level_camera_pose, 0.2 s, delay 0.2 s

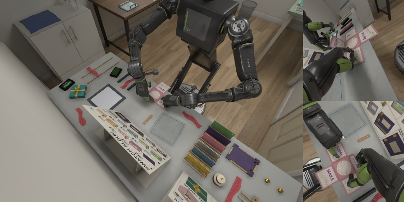R -27 763 565, 31 82 48, -7 52 -85, 33, tips 15 14 108, 16 80 109, 6 44 75, -10 40 66, -22 39 60. L 92 835 507, -7 100 4, 84 8 -54, 0, tips 33 -78 95, 29 -111 121, 5 -40 64, -10 -37 58, -22 -38 54. Base. Camera 838, -2 84 55, 100 3 0
R493691391531582548493552415033t500500500i500500500m500500500r500500500l500500500 L523709377493600504584508446000t500500500i500500500m500500500r500500500l500500500 B500500500

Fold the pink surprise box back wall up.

R498694400524590537484541410032i500500499 L523710376495600502585505447000t500500501i496511504l500500501
